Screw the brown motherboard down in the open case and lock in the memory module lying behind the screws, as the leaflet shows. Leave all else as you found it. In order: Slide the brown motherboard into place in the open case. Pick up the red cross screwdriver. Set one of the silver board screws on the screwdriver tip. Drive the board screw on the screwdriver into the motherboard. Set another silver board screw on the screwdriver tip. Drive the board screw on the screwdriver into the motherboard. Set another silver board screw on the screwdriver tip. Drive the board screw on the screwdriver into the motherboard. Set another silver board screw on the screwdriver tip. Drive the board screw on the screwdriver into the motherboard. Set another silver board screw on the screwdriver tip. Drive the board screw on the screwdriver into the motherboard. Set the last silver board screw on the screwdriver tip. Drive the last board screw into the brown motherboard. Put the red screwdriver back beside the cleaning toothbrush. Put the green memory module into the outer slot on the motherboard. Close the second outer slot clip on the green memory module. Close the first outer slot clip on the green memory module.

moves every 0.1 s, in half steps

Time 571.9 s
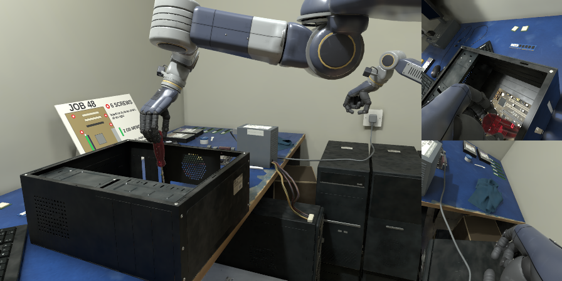C513 R642555575500600500445500584008t518531606i518563608m507543574r490540566l478539560e706536502 L463553485509599509572487568022t515470624i521431625m503435625r487438621l472435609e486484422

L504500497492392485500e509506582
L503502499492392485500e518480582
L500496500494392486500e518490570
L500496500496396487500
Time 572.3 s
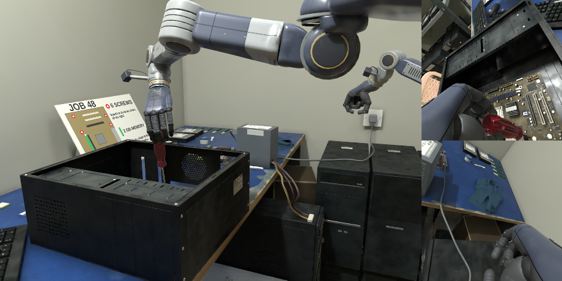C513 R642555575500600500445500584008t518531606i518563608m507543574r490540566l478539560e706536501 L463553485511599512496488599022t515470624i521431625m503435625r487438621l472435609e489483438

L501504498498430490500
L499512497
L501512498
L503508499500500500500
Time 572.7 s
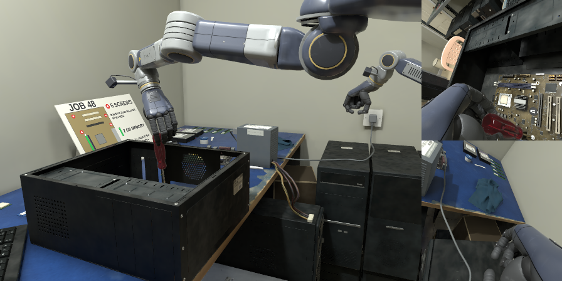C513 R642555574500600500445500584008t518531606i518563608m507543574r490540566l478539560e706536501 L463555485511598515466490593022t515470624i521431625m503435625r487438621l472435609e489489441

L503504499
hold
hold
hold
hold
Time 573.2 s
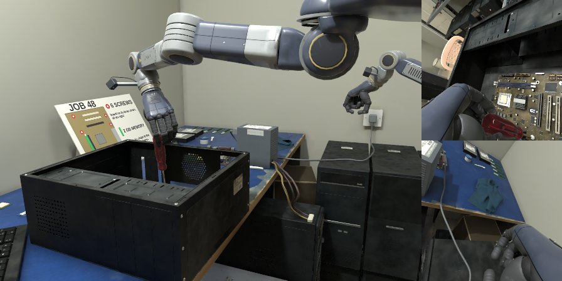C513 R642555575500600500445500584008t518531606i518563608m507543574r490540566l478539560e706536501 L463556485511598515465490593022t515470624i521431625m503435625r487438621l472435609e489489441

hold
L501500498
L501502498
L502504496
L502502496
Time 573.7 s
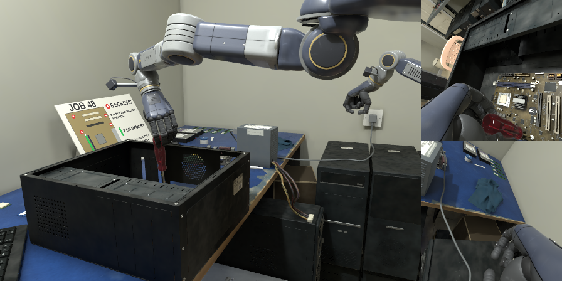C513 R642555575500600500445500584008t518531606i518563608m507543574r490540566l478539560e706536501 L463557485511598515465490593022t515470624i521431625m503435625r487438621l472435609e489490441

L501502498
hold
hold
hold
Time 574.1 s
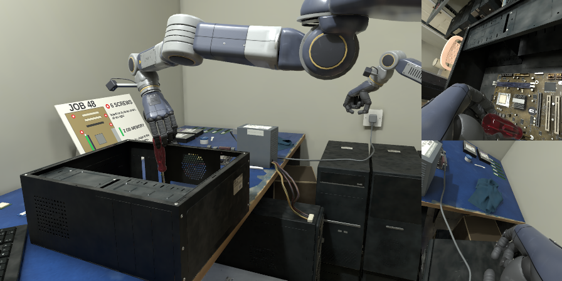C513 R642555575500600500445500584008t518531606i518563608m507543574r490540566l478539560e706536501 L463557485511598515465490593022t515470624i521431625m503435625r487438621l472435609e489490441

L505500498502536505500e501480498
L505500498503572511500
L505500498504584513500e500458478
L505500498505584512500e497472467
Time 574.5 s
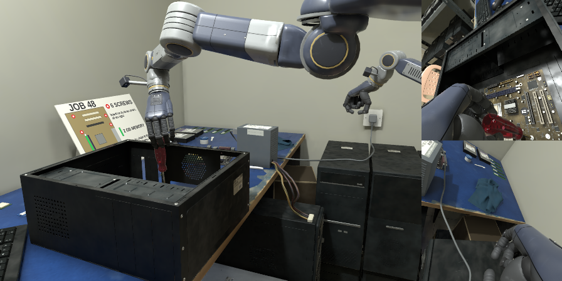C513 R642555575500600500445500584008t518531606i518563608m507543574r490540566l478539560e706536501 L464557485511599512509487599022t515470624i521431625m503435625r487438621l472435609e489483438

L505500496503584511500e491494452
L502502496505584512500e487510446
L501502498506584510500e489510443
L502500496506584510500
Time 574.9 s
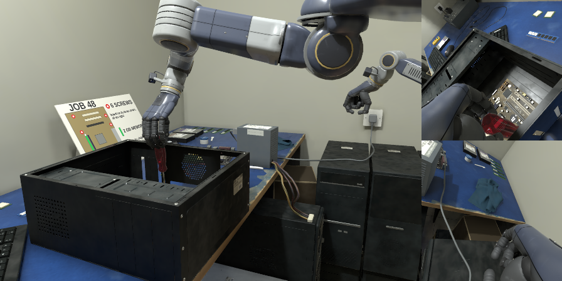C513 R642555575500600500445500584008t518531606i518563608m507543574r490540566l478539560e706536502 L464557485509599509568487572022t515470624i521431625m503435625r487438621l472435609e487483425

L502500496505582512500
L502500496505582512500
L502500496505584512500
L500500496505584512500e510496424
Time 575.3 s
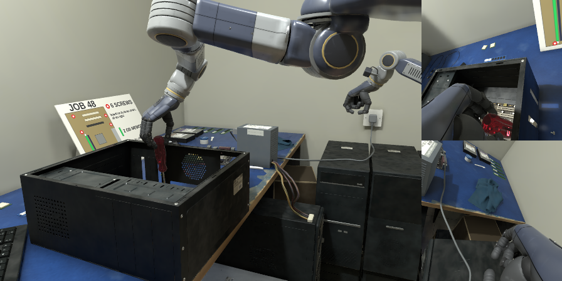C513 R642555575500600500445500584008t518531606i518563608m507543574r490540566l478539560e706536502 L464557485506600507599493515022t515470624i521431625m503435625r487438621l472435609e487481409

L500502496506584510500
L500502496506584510500e519500424
L499500497506582510500
L499502497504580509500e520500445
